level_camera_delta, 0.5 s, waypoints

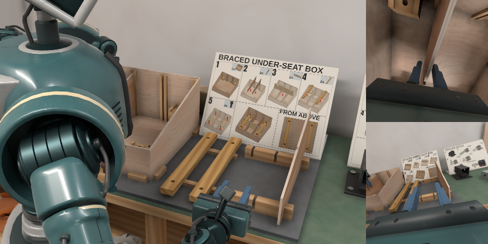R 121 541 771, 41 0 91, 91 0 -41, 40. L -242 598 1350, 2 100 4, 92 0 -40, 27. Base. Camera 723, 0 44 90, 100 -1 0

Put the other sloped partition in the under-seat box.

R500500500500500499500 L500482500500500500509 B500500500
